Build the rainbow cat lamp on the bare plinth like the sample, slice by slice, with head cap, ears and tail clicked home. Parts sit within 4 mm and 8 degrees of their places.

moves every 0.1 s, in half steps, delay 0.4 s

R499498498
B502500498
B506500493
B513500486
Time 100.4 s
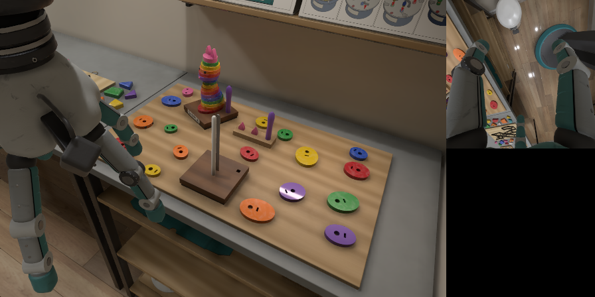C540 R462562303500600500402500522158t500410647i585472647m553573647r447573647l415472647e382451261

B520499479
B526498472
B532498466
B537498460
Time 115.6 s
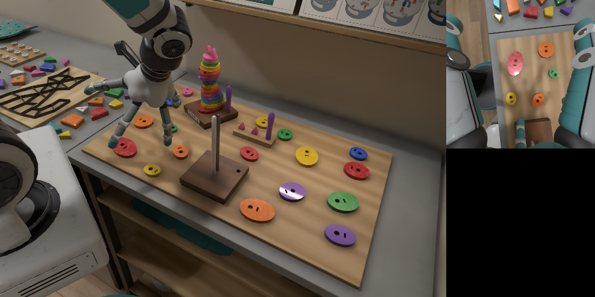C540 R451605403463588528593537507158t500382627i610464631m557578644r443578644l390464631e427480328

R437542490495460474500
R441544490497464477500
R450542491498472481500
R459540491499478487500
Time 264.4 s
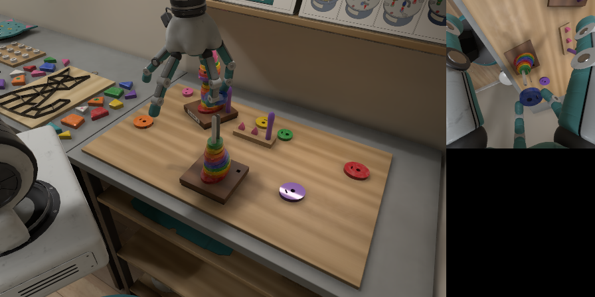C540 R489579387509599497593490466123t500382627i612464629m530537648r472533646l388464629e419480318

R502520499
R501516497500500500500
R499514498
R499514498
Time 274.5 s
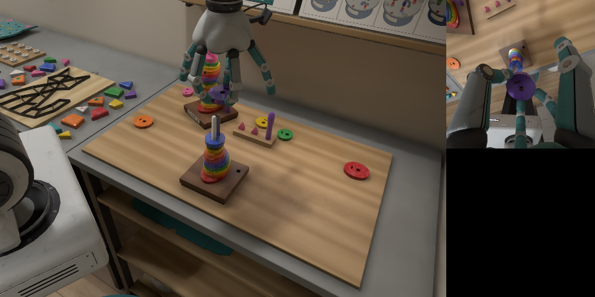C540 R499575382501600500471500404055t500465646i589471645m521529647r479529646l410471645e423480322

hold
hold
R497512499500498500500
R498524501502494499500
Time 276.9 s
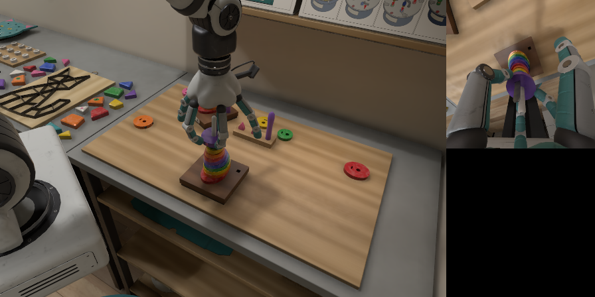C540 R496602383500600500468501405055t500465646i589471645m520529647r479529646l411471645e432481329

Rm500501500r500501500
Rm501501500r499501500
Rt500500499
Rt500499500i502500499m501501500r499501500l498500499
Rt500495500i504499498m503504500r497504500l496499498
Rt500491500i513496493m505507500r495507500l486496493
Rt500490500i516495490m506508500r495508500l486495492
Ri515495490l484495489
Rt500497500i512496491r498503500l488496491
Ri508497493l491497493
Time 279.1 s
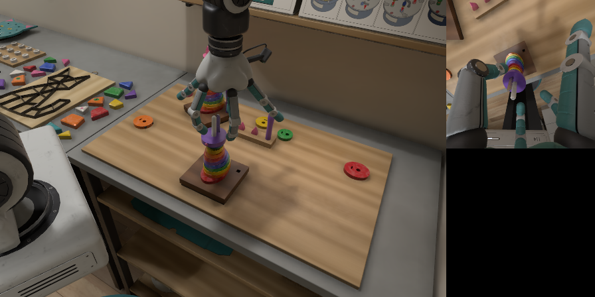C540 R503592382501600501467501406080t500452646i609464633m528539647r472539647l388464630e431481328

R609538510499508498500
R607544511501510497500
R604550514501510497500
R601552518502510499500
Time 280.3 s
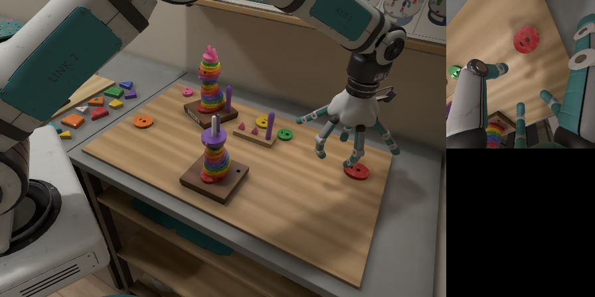C540 R572616389499600500450499413080t500452646i613463629m528539647r472539647l388464630e486515350

R517522504
hold
hold
R497498499
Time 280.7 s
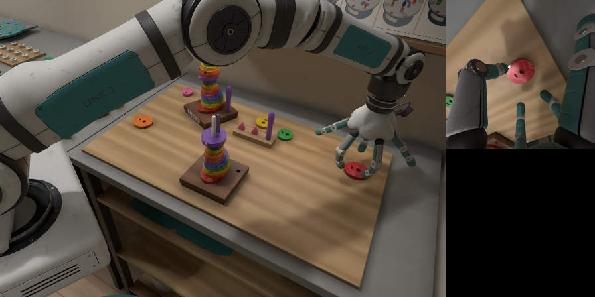C540 R586627392499600500448499415080t500452647i613463629m528539647r472539647l388464630e497534353

hold
hold
hold
R498498501
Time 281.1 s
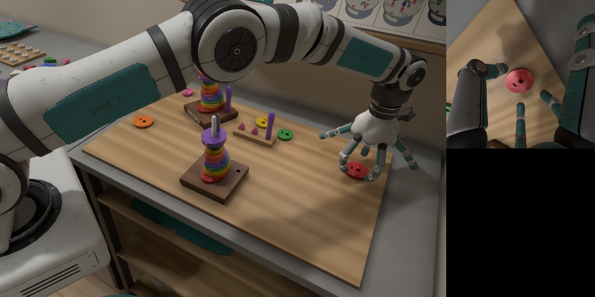C540 R588630393500600500448500414080t500452646i613463629m528539647r472539647l388464630e498539354

hold
R497498499
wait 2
R497510499500502500500t500502500m499498500r501498500l499500499
R497524499500504500500t500505500m497495500r503495500
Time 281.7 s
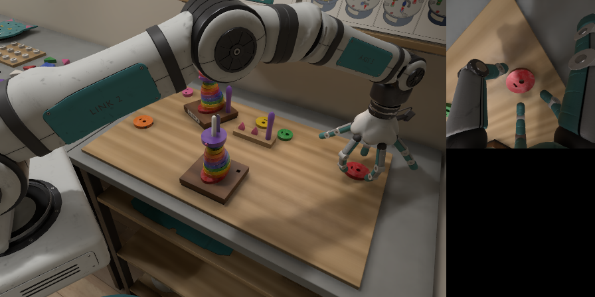C540 R588630393500600500448500414080t500452646i613463629m528539647r472539647l388464630e498539354

R497524499t500508500m495492500r505493500
R499514498502502499500t500510500m493490500r507491500
R497508497t500511500m493490500r507490500l498499498
R497506497t500511500r507491499
Rt500503499i499500501m497497499r502497499
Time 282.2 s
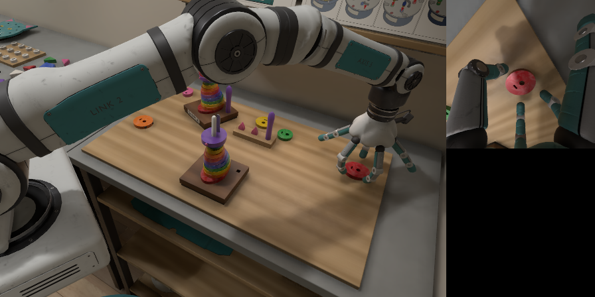C540 R588633393500600500447500415076t500454647i613463629m527538647r473537647l389464631e499540354

Rt500505497i496501504m496494497r503496497l501500501
Rt500509495i494502505m494491495r505493496l505502505
Ri494502505m494492496l508503507
Ri494502505m494492497r505493497
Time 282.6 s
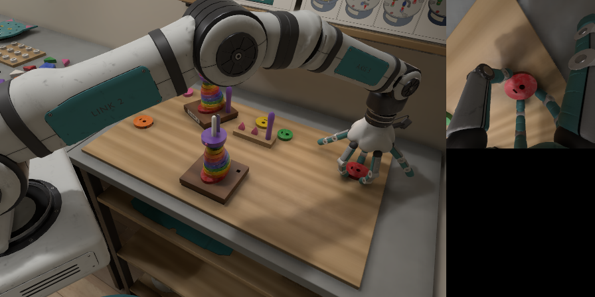C540 R588635393500600500446500416055t500464647i613463629m521529648r479529647l389464631e499540354

R497498499t500509497i494502505l507502505
R496484500500496500500i494502505l505501504
R493468499500490500500i494502504
R486452497500478500500i494502504l504501503
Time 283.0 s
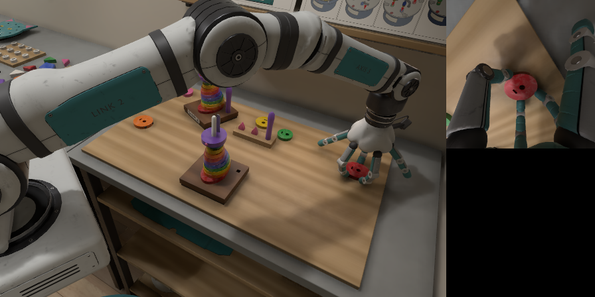C540 R588636393500600500446500416054t500465646i608465633m521529646r480528646l392465634e499541354

R478446494500464500500i494502504l503501502
R470442495500452500500i494502504l501500501
R465442493500442500500
R462444492501438502500
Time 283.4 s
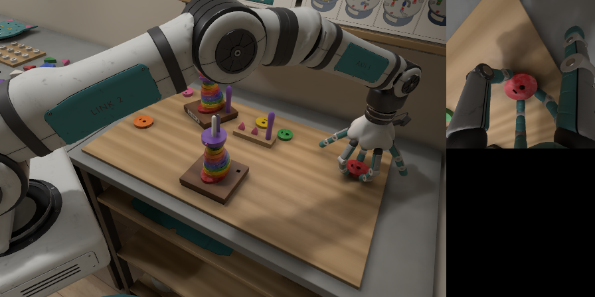C540 R587633393500600500449500414054t500465646i601467639m521528646r480528646l399467639e498538354

R460446493501436502500
R461450495500434500500
R463454494500432500500
R463456494501432502500
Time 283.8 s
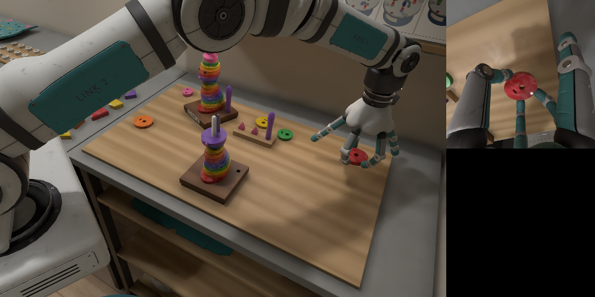C540 R581621393501600500482500402054t500465646i595469643m521528646r480528646l402468641e493526353

R463458494501432502500
R463460494500430500500
R462462492500430500500
R462462492498430501500
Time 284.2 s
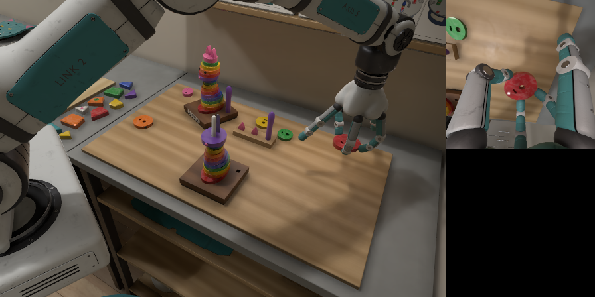C540 R573610392500600500531500405054t500465646i594469644m521528646r480528646l401467640e485515350

R463462494498430501500
R463464494500430500500
R465464493501430502500
R465464493501430502500
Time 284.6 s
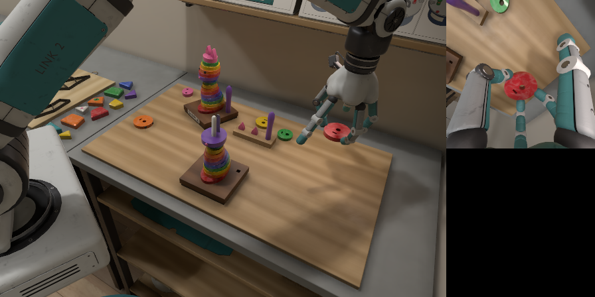C540 R565602391500600501574500433054t500465646i594469644m521528646r480528646l401467640e478506348

R463466494500430500500
R463466494500430500500
R463466494498430501500m495491497r504493498
R465466493498430501500
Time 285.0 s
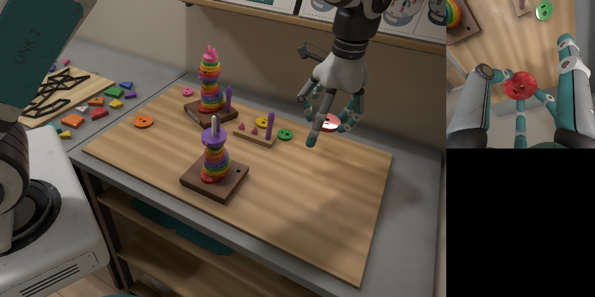C540 R557594390500600500598500480054t500465646i594469644m521528646r480528646l401467640e471499346

R465466493501430502500
R463466494501430502500
R460466493500430500500
R458468494500430500500
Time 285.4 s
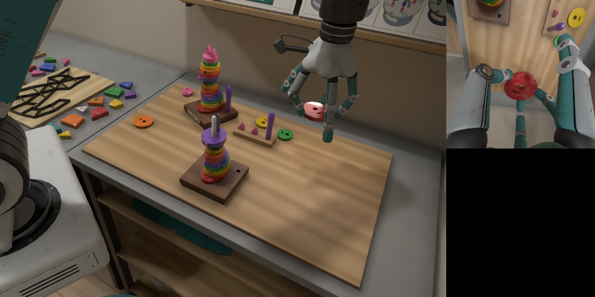C540 R549587389500600500595500533054t500465646i594469644m521528646r480528646l401467640e463494343

R458472494500430500500
R456476493500430500500
R451478493500430500500
R449482491498432501500
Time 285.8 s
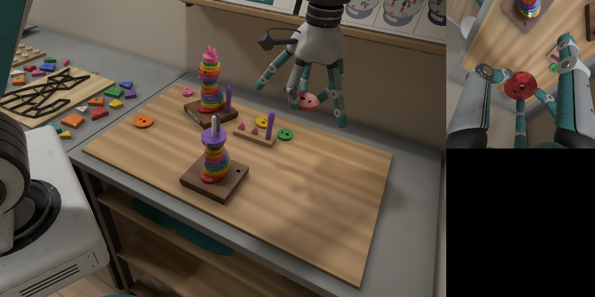C540 R541580388500600500565500576054t500465646i594469644m521528646r479528646l401467640e456489340

R447488492498432501500
R445492493501432502500
R442496492501432502500
R440500491500434500500
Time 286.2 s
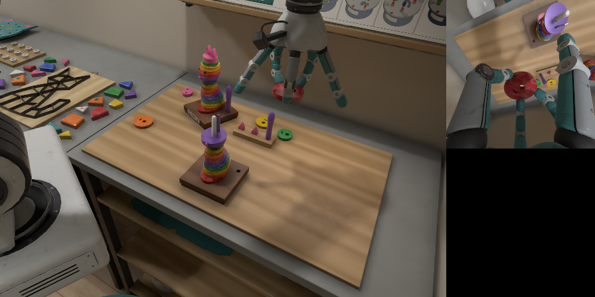C540 R532575387501600500517500598054t500465646i594469644m521528646r479528646l401467640e447485336

R438502492500434500500
R437502490500438500500
R440504491501444502500
R442508492501452502500
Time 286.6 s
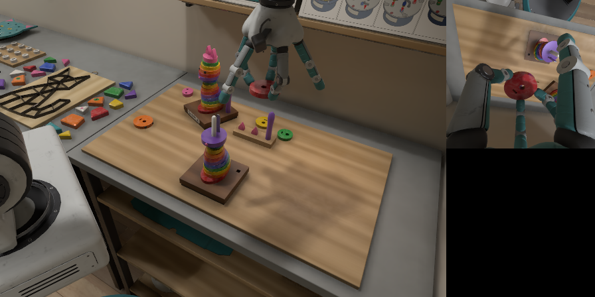C540 R520574386500600500466500594054t500465646i594469644m521528646r479528646l401467640e438482332

R449510491500462500500
R458510494500472500500
R469510494500482500500
R483506496
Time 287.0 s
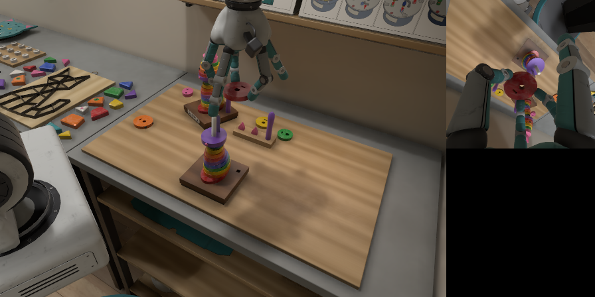C540 R506575384501600500428500569054t500465646i594469644m521528646r479528646l401467640e429480326

hold
R501500497499500503500
hold
hold
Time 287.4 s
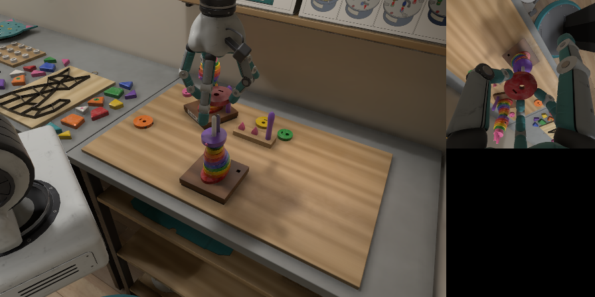C540 R497577383501600500414501551054t500465646i594469644m521528646r479528646l401467640e423480322

hold
hold
hold
R500498496t500510497m496492498
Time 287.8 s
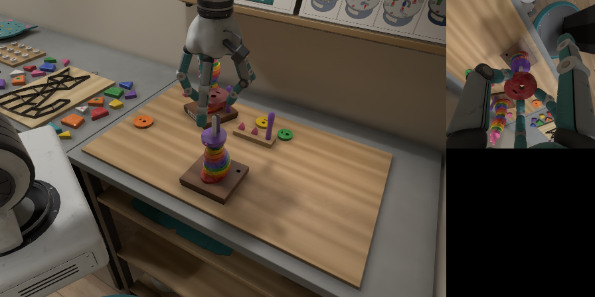C540 R496578383500600500413500550054t500465646i594469644m521528646r479528646l401467640e423480322

hold
R501498497
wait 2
R499512498500502500500
R500524500500504500500
R502530499500504500500
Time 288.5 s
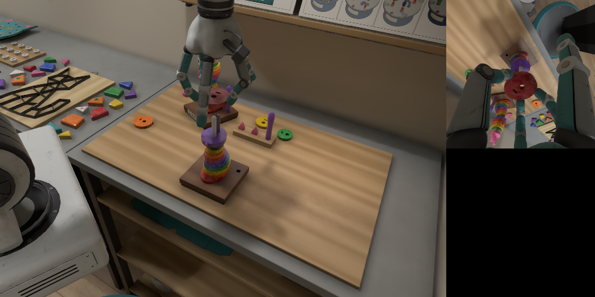C540 R496578383500600500414500550054t500465646i594469644m521528647r480528646l401467640e423480322

R501530497
R498524496
R499518498
R499516498
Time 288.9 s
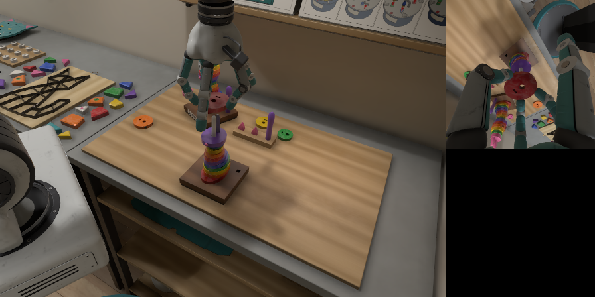C540 R496581384500600499414500552054t500465646i594469644m521528647r480528646l401467640e424480323

R501514497
R501514497
R501516497
R499530498
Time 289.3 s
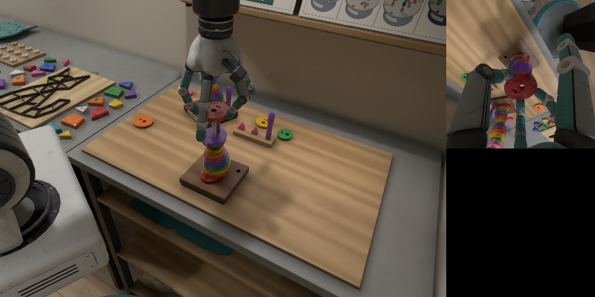C540 R496587384500600499415500552054t500465646i594469644m521528647r480528646l401467640e426480325

R498540496
R499538498
R501528497
R500520496
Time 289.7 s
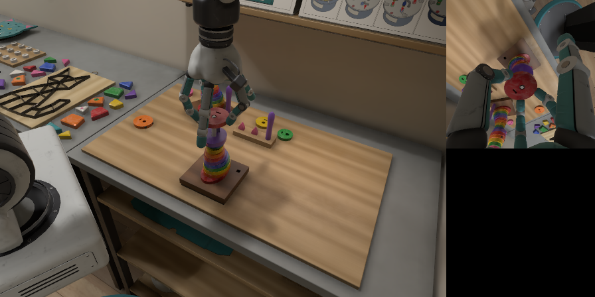C540 R497591384500600499415500552054t500465646i594469644m521528647r480528646l401467640e428480326

R498512496
R499504498
hold
hold
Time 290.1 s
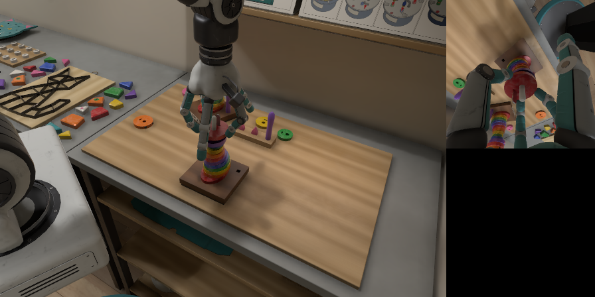C540 R497598383500600499415500552054t500465646i594469644m521528647r480528646l401467640e431481328

hold
Rt500505498m498496498r502496499
Rt500499500m500499500r500499500
Rm500501500r500501500
Rm501501500r499501500
Rt500499500
